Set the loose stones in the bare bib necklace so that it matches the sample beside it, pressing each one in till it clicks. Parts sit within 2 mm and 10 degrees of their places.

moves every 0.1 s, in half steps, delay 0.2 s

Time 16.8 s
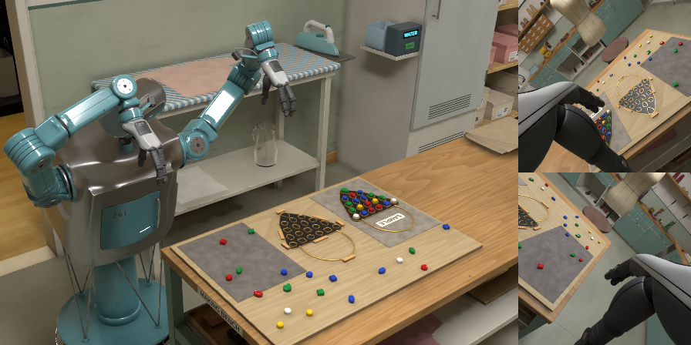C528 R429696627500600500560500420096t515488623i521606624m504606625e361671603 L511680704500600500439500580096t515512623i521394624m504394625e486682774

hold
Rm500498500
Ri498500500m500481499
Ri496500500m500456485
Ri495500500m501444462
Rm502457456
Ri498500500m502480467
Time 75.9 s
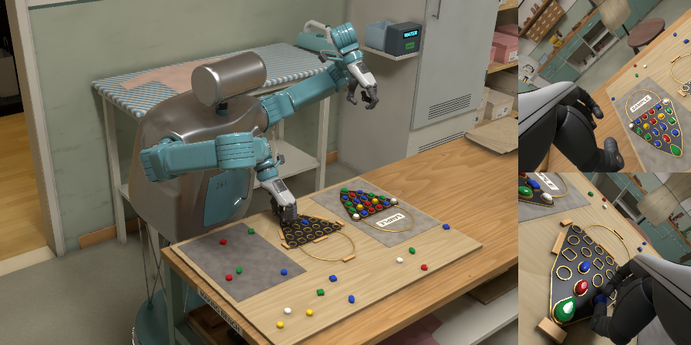C528 R517751653500600500560500420005t518532607i518559608m506545562e485673610 L576682708500600499435500576021t516478607i517428608m506456574e569682780

R500512500
R500510500
hold
hold
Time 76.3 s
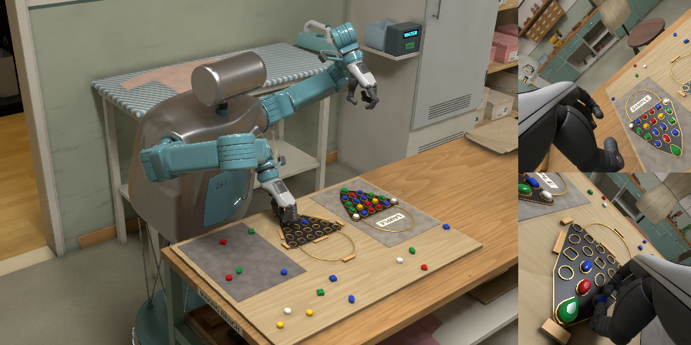C528 R518752653500600500558500419005t518532606i518560608m506545562e486673610 L576682708500600499435500576021t516478607i517428608m506456574e569682780

R500502500t500501499i501496498
R500500500t500500501i500499500
R500500500t500499500i500501500
R500496500t500498500i500502500
R500488500t500497501i500503500
R502480496t500497500i500503500
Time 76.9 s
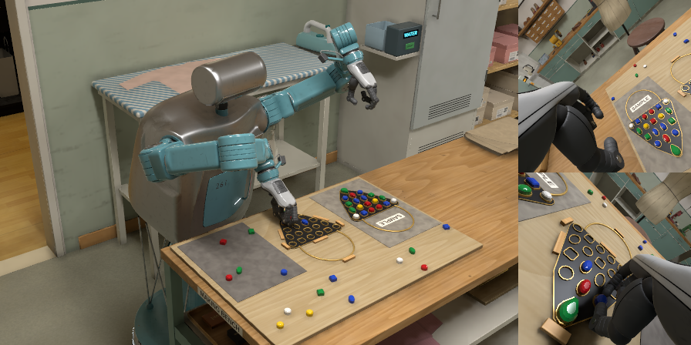C528 R518752653500600500558500419006t518532607i518560608m506545562e486674610 L576682708500600499435500576021t516478607i517428608m506456574e569682780

R512486483t500499500i499503500m500499505
R520500475m500498507
R516528485m500498508
R504546502m500500506
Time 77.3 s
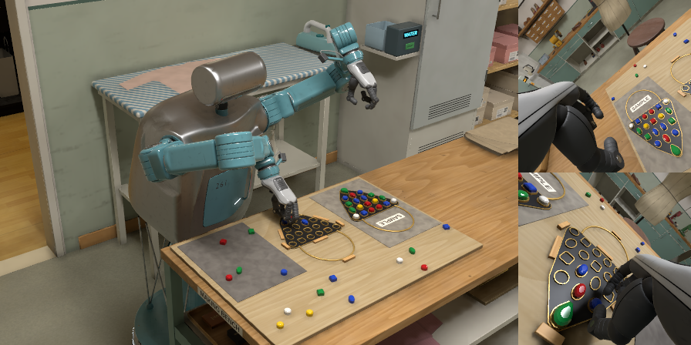C528 R518749652500600500558500419010t518529607i518564608m506545563e484672609 L576682708500600499435500576021t516478607i517428608m506456574e569682780

R498540507m500501505
R500536500
Rt503495508
Rt504494509
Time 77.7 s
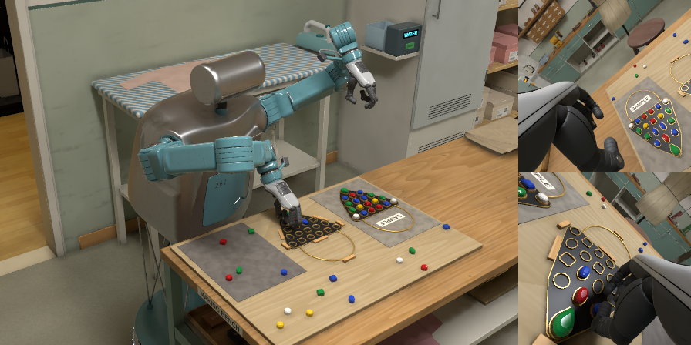C528 R520752651501600500559500419006t515533600i517565608m506543572e485675608 L575682708500600499435501576021t516478607i517428608m506456574e569682780

Rt504492510
R500524494t505488510i500503499e508506509
R500498492t504483511i499506499e497486506
R499470490499500501500t505483510e483476497
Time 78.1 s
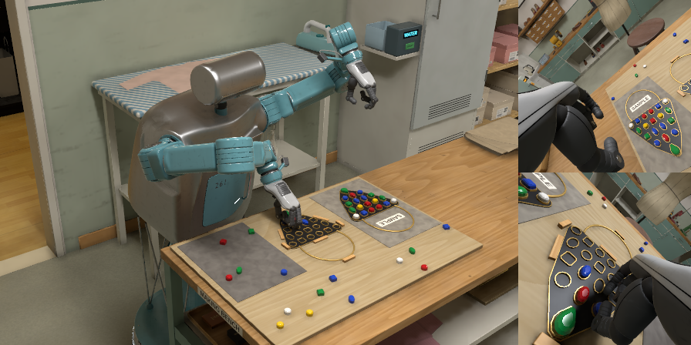C528 R520752651501600501559500419006t515533600i517565608m506544573e485675608 L575682708500600499435501576021t516478607i517428608m506456574e569682780

R492458486497492500500t504483507m500500501
R484456474497484500500t500495501
R473468454500476500500t497504497
R466478433500472500500t497508496
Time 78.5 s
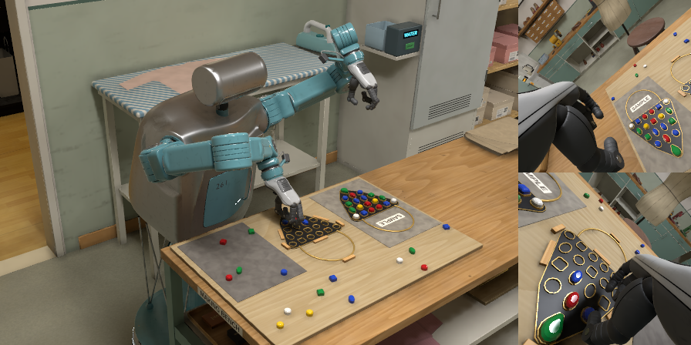C528 R520747649500600500560500420025t520517610i517570607m506544574e481671606 L576682707500600499435500576021t516478607i517428608m506456574e569682780

R472484419500470500500t498506497
R484490410500468500500e374518429
R486496401500468500500
R474498395500468500500
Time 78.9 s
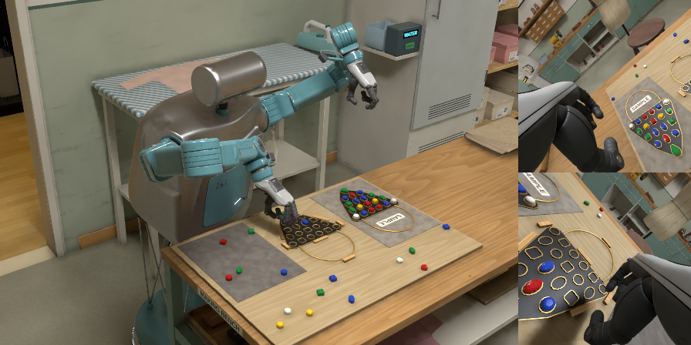C528 R514741636500600500574500433021t517521607i517571607m506544574e462670592 L576682708500600499435501576021t516478607i517428608m506456574e569682780

R455500394499468499500
R437500399499468499500
R424504415499466501500
R418508429499468501500
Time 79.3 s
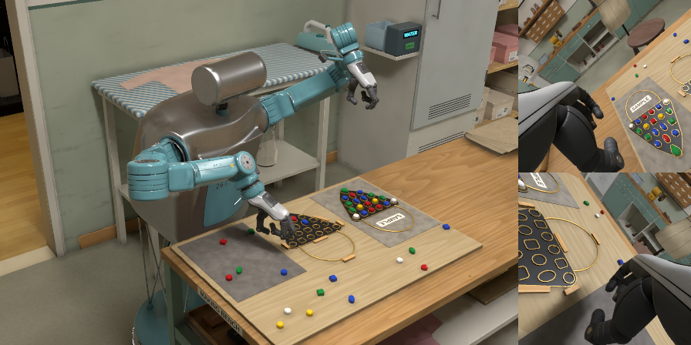C528 R508741615500600500588500452020t517522607i517571607m506544574e430679581 L576682708500600499435500576021t516478607i517428608m506456574e569682780

R425516442500470500500
R439522450500470500500
R460530461499474501500
R478530471499478501500
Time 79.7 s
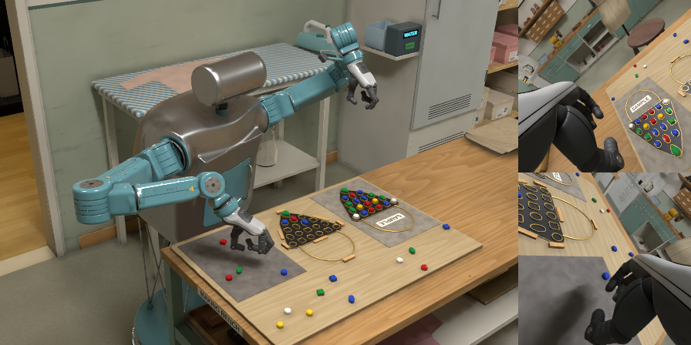C528 R492742599500600500596500474020t517522607i517571607m506544574e399695584 L576682708500600499435500576021t516478607i517428608m506456574e569682780

R490520484
hold
hold
R500500500
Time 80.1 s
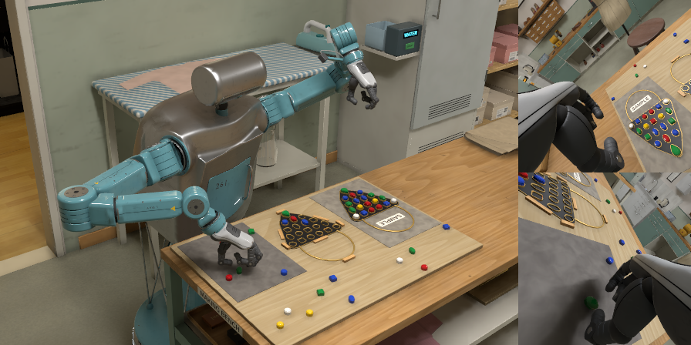C528 R486748593500600500599500489020t517522607i517571607m506544574e390701588 L576682708500600499435500576021t516478607i517428608m506456574e569682780

R500500500500498500500
hold
hold
hold
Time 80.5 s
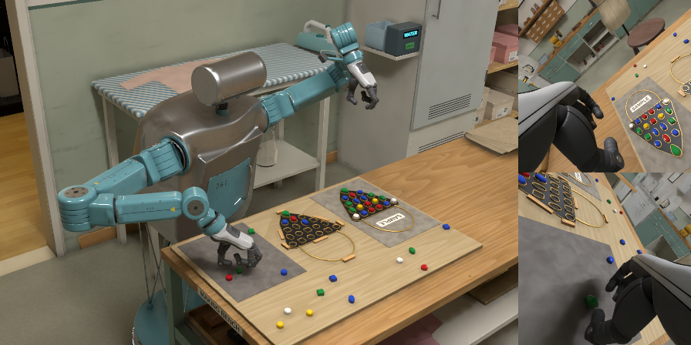C528 R486748593500600500599500490020t517522607i517571607m506544574e390701588 L576682708500600499435500576021t516478607i517428608m506456574e569682780

R500514506t500503499i501495500
R501526510500502500500
R501526507t500503500
R500518503t500503500i500495500
R499510501i500495500
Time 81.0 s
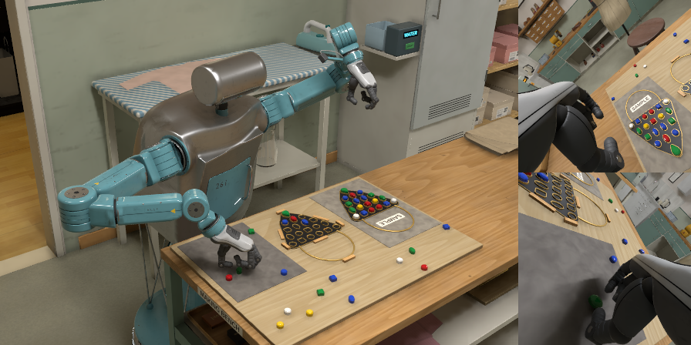C528 R486751594500600500599500489016t517524606i517567607m506544574e390701588 L576682708500600499435500576021t516478607i517428608m506456574e569682780

Rt500503500
Rt501503500i501495500
Rt501504500i501495500
hold
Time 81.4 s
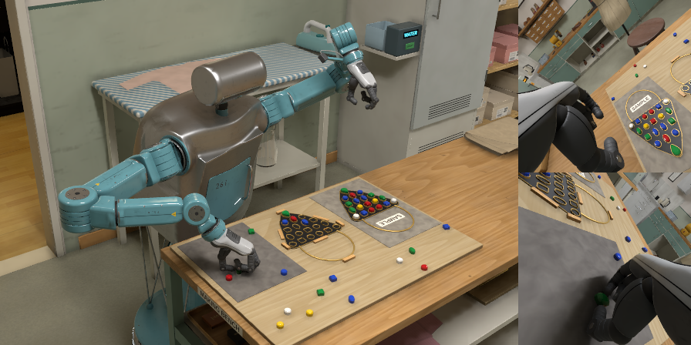C528 R486753594500600500599500489010t517528606i518562608m506544574e390702588 L576682708500600499435500576021t516478607i517428608m506456574e569682780

Rt500504500i500495500
Rt500499500i500499500
Rt500501499i500498499m500500499
Rt500504498i501496497m500500497
R500492500t500505497
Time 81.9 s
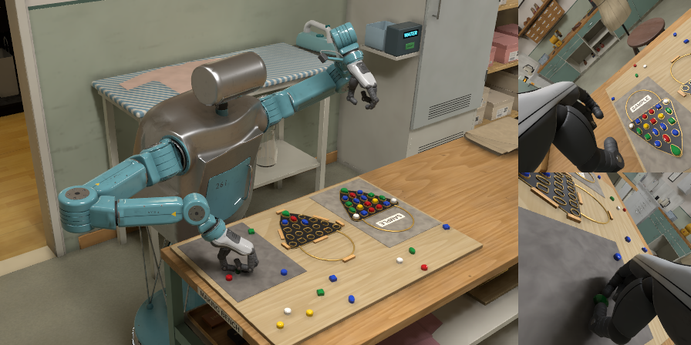C528 R486753594500600500599500489005t518531607i518558608m506544574e390702588 L576682708500600499435500576021t516478607i517428608m506456574e569682780

R500474500t500504498m500500497
R511464512500494500500t500505498i501493497m500500497
R529466533500482500500m500500497
R549476558500470500500m500500497e562454469
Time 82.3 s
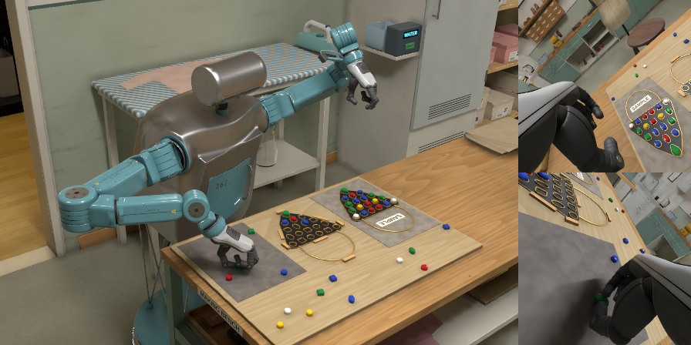C528 R487749594500600500599500489003t518533606i518558608m507544571e390702588 L576682708500600499435500576021t516478607i517428608m506456574e569682780

R569486578500462500500e593440464
R578494588500458500500m500500497e611438469
R581500591500456500500e624444476
R581502591500456500500e628454486
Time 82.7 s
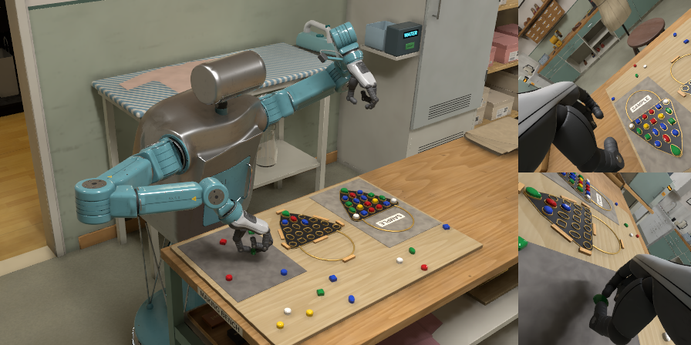C528 R498745608500600500599500512003t518533607i518558609m507544568e403693583 L576682708500600499435501576021t516478607i517428608m506456574e569682780

R580502593501456499500m500500497e630464498
R571508587501460499500
R562512571501464499500
R541520546501474499500
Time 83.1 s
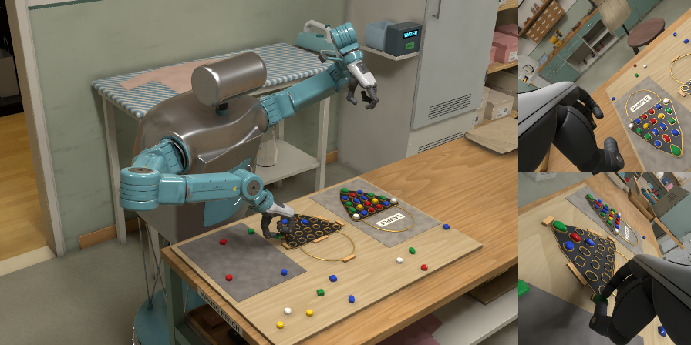C528 R515745627499600500591501542003t518533607i518558609m507544565e430682580 L576682708500600499435500576021t516478607i517428608m506456574e569682780

R519528520
R504524504
R500512500
hold
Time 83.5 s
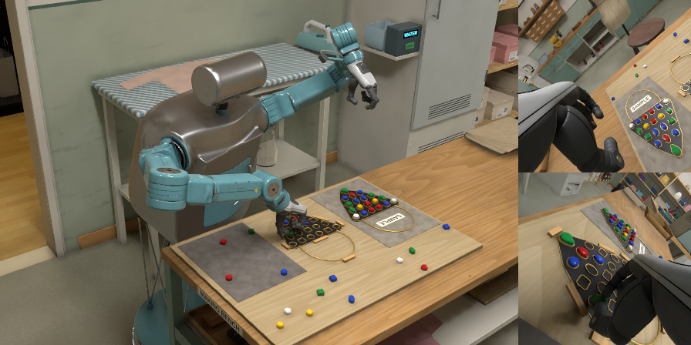C528 R522750635500600500583500555003t518533607i518558608m507544563e445683581 L576682708500600499435500576021t516478607i517428608m506456574e569682780

hold
hold
R500502500500502500500
R501504501
R501508501500502500500
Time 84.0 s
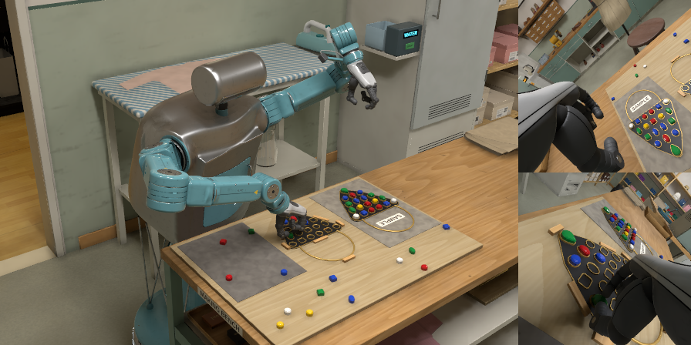C528 R522751635500600500583500555003t518533607i518558608m507544563e446684581 L576682708500600499435500576021t516478607i517428608m506456574e569682780

R500512500
R500510500
hold
hold
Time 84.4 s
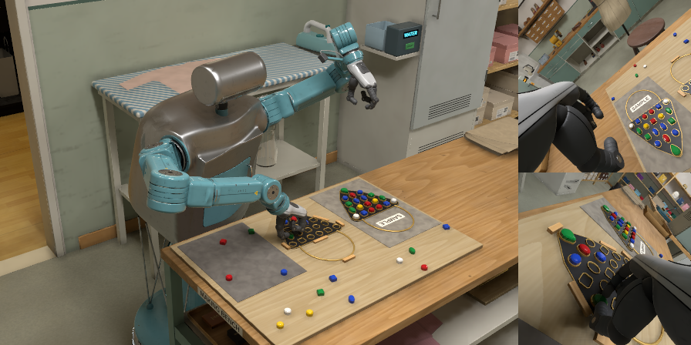C528 R522752635500600500584500554003t518533607i518558608m507544563e446684581 L576682708500600499435500576021t516478607i517428608m506456574e569682780

R500504500t500502499i501496498
R500500500t500500501i500499500
R500500500t500499500i500501500
R500498500t500498500i500502500
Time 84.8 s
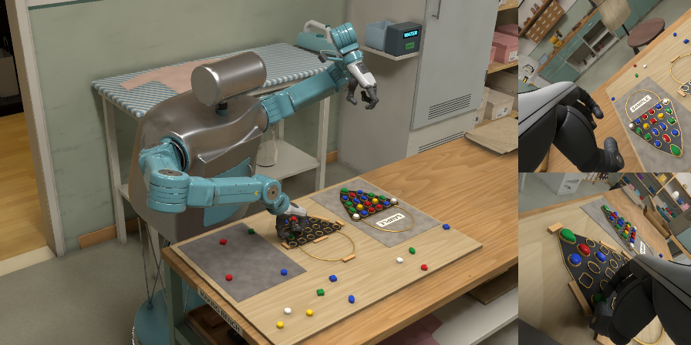C528 R522752635500600500584500554003t518533607i518558608m507544563e446684581 L576682708500600499435500576021t516478607i517428608m506456574e569682780

R500488500t500497501i500503500
R501480501t500496500i500503500e498482504
R512486510t500499500i499504500m500499504
R521502519m500500506
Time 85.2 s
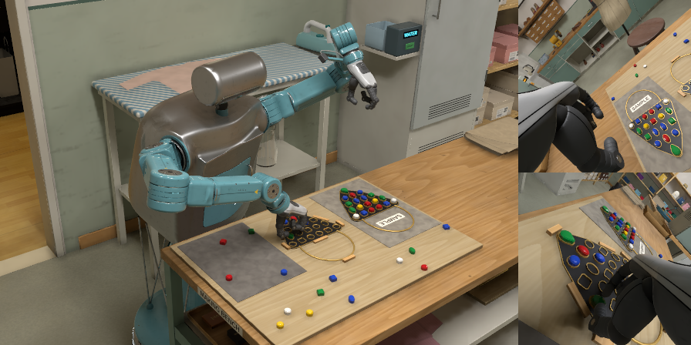C528 R522750635500600500584500554007t518530607i518560608m507544563e446684581 L576682708500600499435500576021t516478607i517428608m506456574e569682780

R514528514m500500506
R498546504m500500506
R490542498t500500501m500500505
Rt501498502
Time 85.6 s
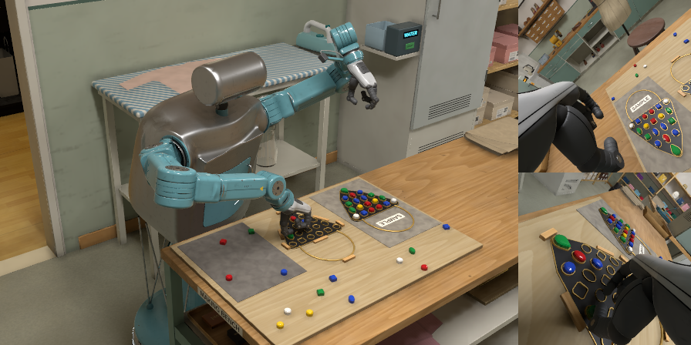C528 R525751638501600500584500554008t517531605i518563608m507544569e450682582 L576682708500600499435501576021t516478607i517428608m506456574e569682780

Rt502497505
R500532500t502496507
Rt502495508
R503512500t502489509i499506499
R507482502t502484510i499508499
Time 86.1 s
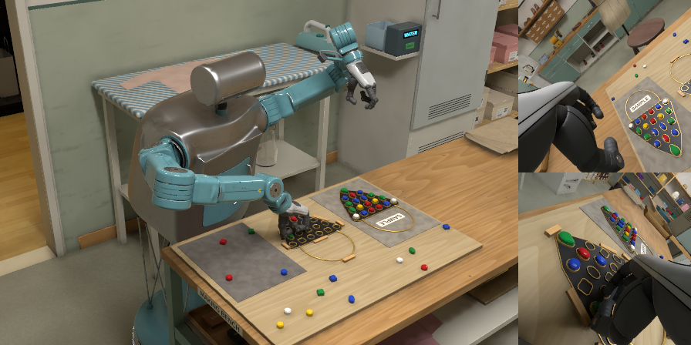C528 R524752637501600499584500554005t516533600i518564608m507544573e449683582 L575682708500600499435501576021t516478607i517428608m506456574e569682780

R499460499501494501500t502483508
R479452495501486499500t501486504m500500501e470482498
R455458490501478499500t499499498e449494490
R431472485500470500500t499504497
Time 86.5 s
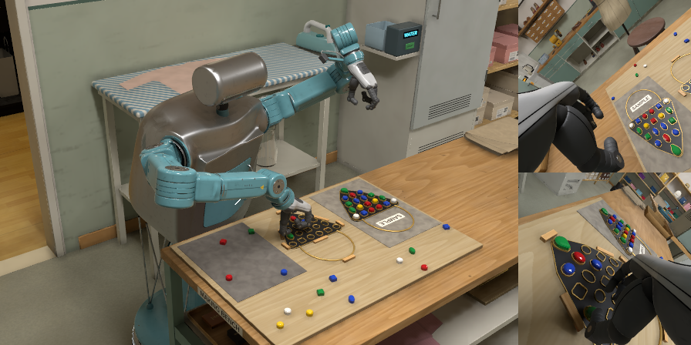C528 R525748638499600500583501556022t518520609i517571607m507544573e449682582 L576682708500600499435500576021t516478607i517428608m506456574e569682780

R411482479500466500500t499506497
R397490476500464500500
R392496476501464501500
R390502477500462503500
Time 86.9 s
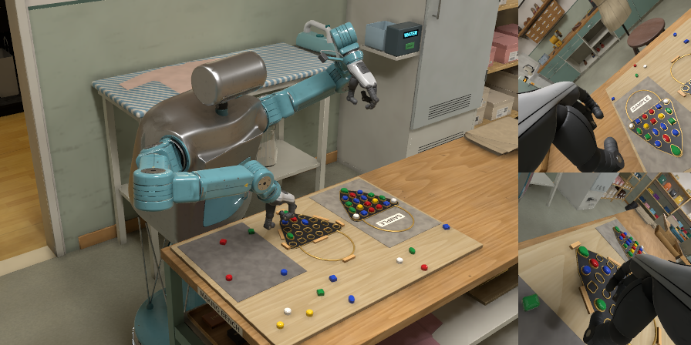C528 R511741635500600500571500571023t517520607i517572607m507544574e435684579 L576682708500600499435500576021t516478607i517428608m506456574e569682780

R394510479500462503500
R403518479499464501500
R423526482499468501500
R448534489500472503500
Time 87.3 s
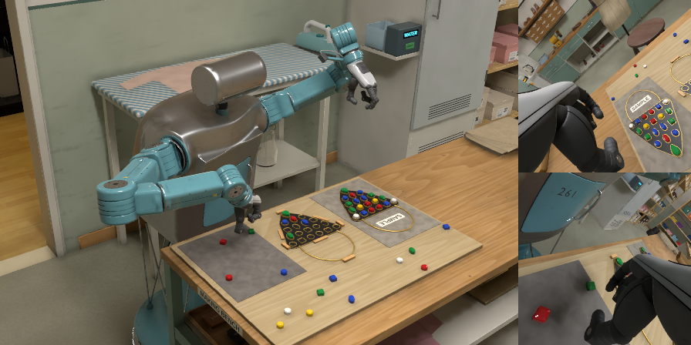C528 R489741630501600500549500587021t517521607i517572607m507544574e414692579 L576682708500600499435500576021t516478607i517428608m506456574e569682780

R472532494500480503500
R489518497
hold
hold
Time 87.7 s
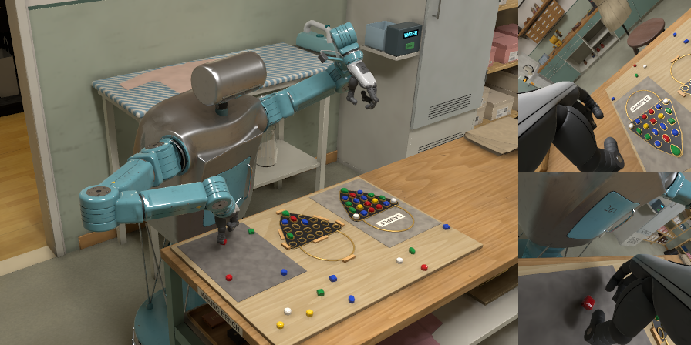C528 R477747627500600500531500595021t517521607i517572607m507544574e405697581 L576682708500600499435500576021t516478607i517428608m506456574e569682780

hold
R496514501t500502500i501495500
R490526504
R491524503t500502500e497502503
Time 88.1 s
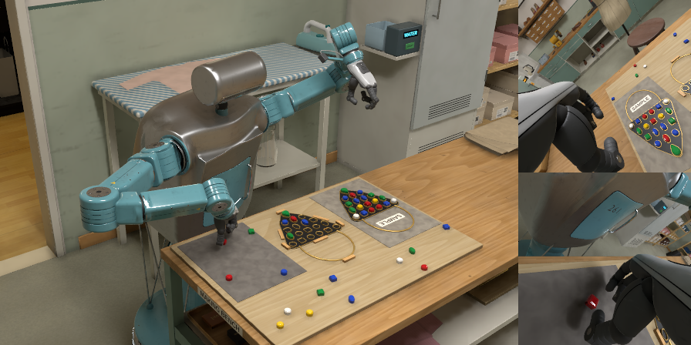C528 R476748627500600500531500595021t517521607i517572607m507544574e405697581 L576682708500600499435500576021t516478607i517428608m506456574e569682780

R496518501t500504500i500495500
Ri500495500
Rt500504500
Rt501503500i501495500
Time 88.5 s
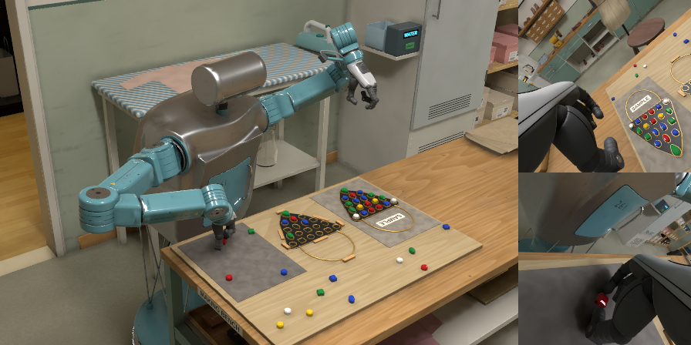C528 R475753628500600500531500595015t517525607i517565608m507544574e404698582 L576682708500600499435500576021t516478607i517428608m506456574e569682780

Rt501503500i501495501
Rt501503500
Rt500504500i500495500
Rt500501499i500499499
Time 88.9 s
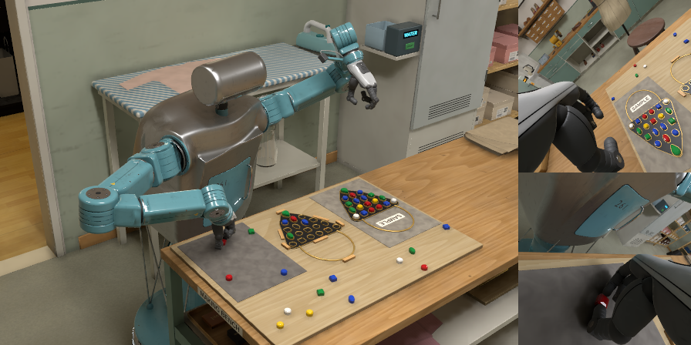C528 R475753628500600500531500595008t518529607i518560608m507544574e404698582 L576682708500600499435500576021t516478607i517428608m506456574e569682780

Rt500501499i500497498m500500499
Rt500503498i501495497m500500497
R500492500t500505498i501494497
R500474500m500500497
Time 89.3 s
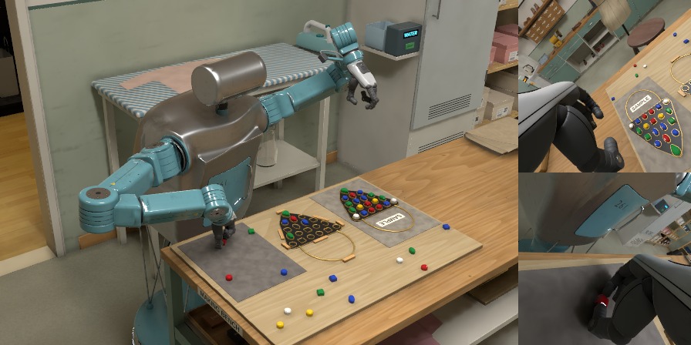C528 R475753628500600500531500595006t518530607i518558608m507544574e404698582 L576682708500600499435500576021t516478607i517428608m506456574e569682780

R515464505500504500500t500505497i501493496m500500497
R541468511500512500500m500500497
R567478519501522501500m500500497
R593486525501528499500e584468484
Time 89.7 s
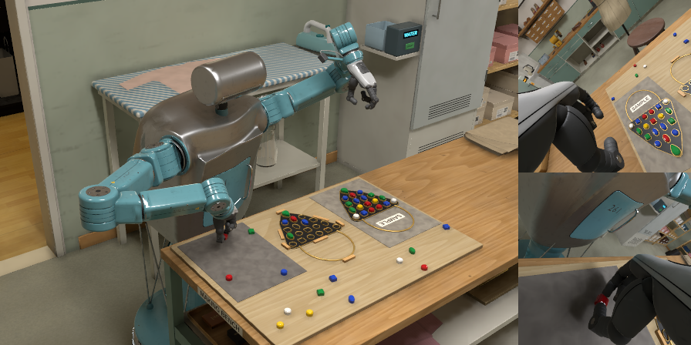C528 R477748629500600500533500595005t518531607i518559608m507544570e405697581 L576682708500600499435500576021t516478607i517428608m506456574e569682780

R605494530501532499500m500500497e599464488
R610498531499534499500e602466494
R610500531499536499500m500500497e603464504
R608498532500536497500e602462514
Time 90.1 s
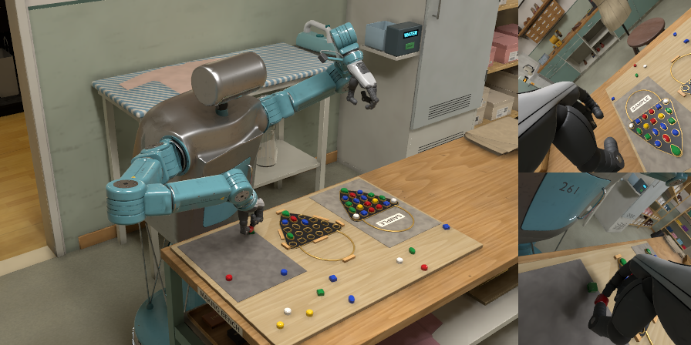C528 R496745634499600500551500586005t518532607i518559609m507544567e422690578 L576682708500600499435500576021t516478607i517428608m506456574e569682780

R610500531501534499500t499504497m500501498e600464521
R610504531501532499500
R601508528500530497500
R583514523499528499500
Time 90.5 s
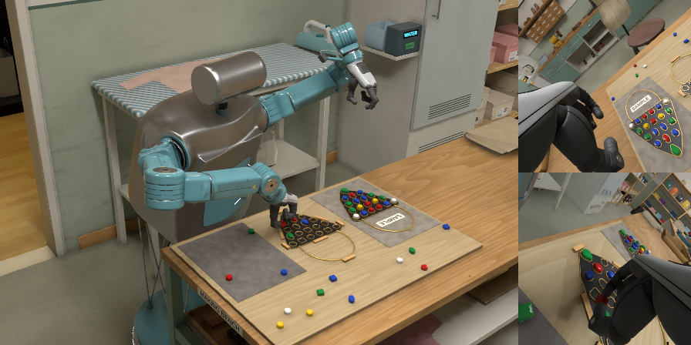C528 R519745641499600500571501570005t518532607i518559609m507544564e444683581 L576682708500600499435500576021t516478607i517428608m506456574e569682780

R556520516499520499500
R527526505
R507526499
hold
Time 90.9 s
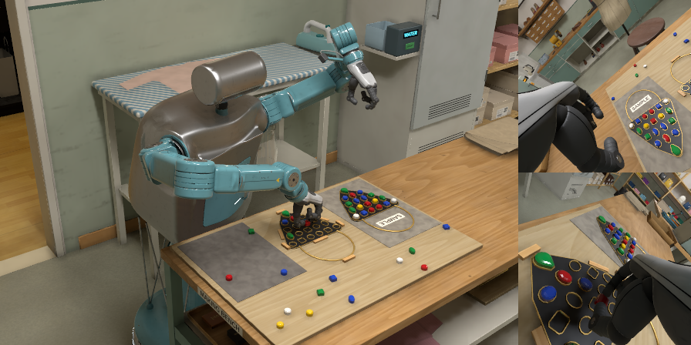C528 R535748645499600500582501558005t518532607i518559609m507545564e461680587 L576682708500600499435500576021t516478607i517428608m506456574e569682780

hold
hold
R500504500501498499500
R500506500501496499500
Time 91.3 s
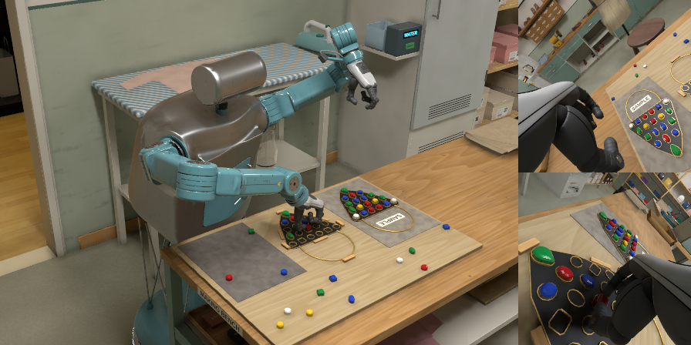C528 R535751645500600500582500558005t518532607i518559609m507545564e462681587 L576682708500600499435500576021t516478607i517428608m506456574e569682780

R500510500
R500512500e506500503
R500510500
R500508500499500501500
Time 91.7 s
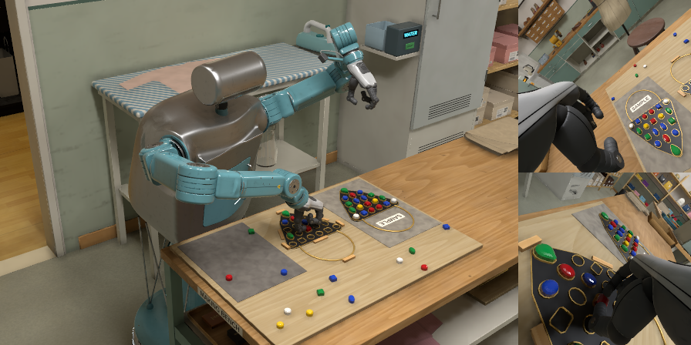C528 R535752645500600500581499559005t518532607i518559608m507545564e462682587 L576682708500600499435500576021t516478607i517428608m506456574e569682780

hold
hold
R499504499t500502499i501496499
R499500499t501500500i500499500
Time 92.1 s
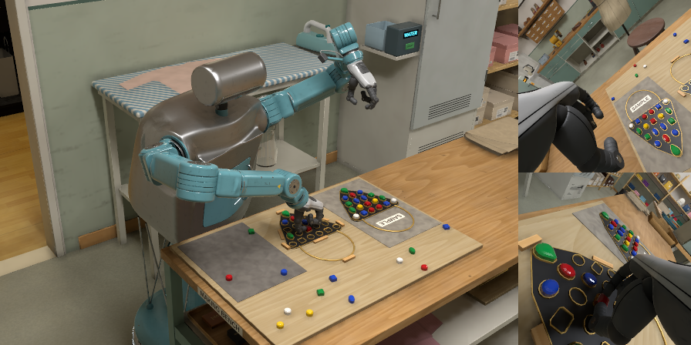C528 R535752645500600500581500559005t518532607i518559608m507545564e462682587 L576682708500600499435500576021t516478607i517428608m506456574e569682780

R500498500t500499500i500501500
R500496500t500498500i500502499
R500486500t500497500i500503500
R503478500t500496500i500503500
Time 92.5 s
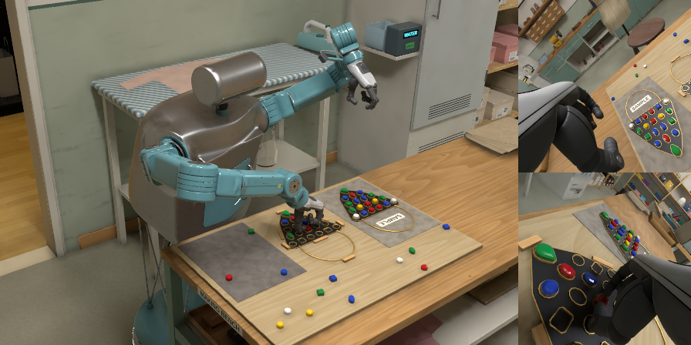C528 R535752645500600500581500559006t519531607i518560609m507545564e462682587 L576682708500600499435500576021t516478607i517428608m506456574e569682780

R515484510t499499500i499504500m500499504
R525500520m500499507
R514528514m500498507
R499548501m499500506e513518502
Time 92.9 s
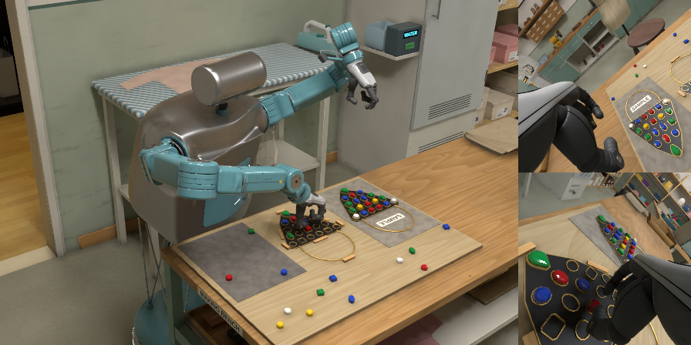C528 R537749646500600500581500559011t518528607i518564608m507544566e463680588 L576682708500600499435500576021t516478607i517428608m506456574e569682780

R492542497i500499500e504512499
Rt501499503
Rt501497505m500500501
Rt502496506
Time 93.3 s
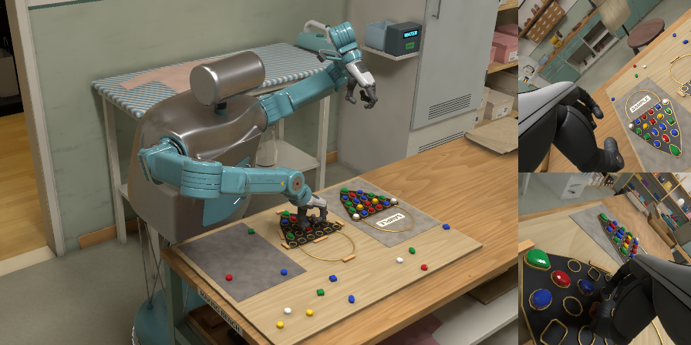C528 R537752647501600499581500559007t516532601i517565608m506543572e465681589 L575682708500600499435501576021t516478607i517428608m506456574e569682780

Rt502495507
R501514501t502488509i500506500m500500501
R506484500t502486509i499507500
R503464489501504501500t502486507
R495456469501514499500t501487504i499503499
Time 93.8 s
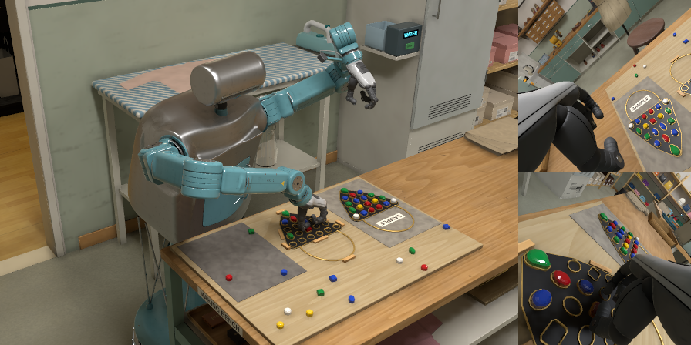C528 R538752647500600499581500559009t516531602i517565608m506543573e466681589 L575682708500600499435500576021t516478607i517428608m506456574e569682780

R484462446501522499500t499499498e451480483
R479474420501526499500t499504497e437484477
R474484400500528500500e424496473
R472488386500530500500e420504474
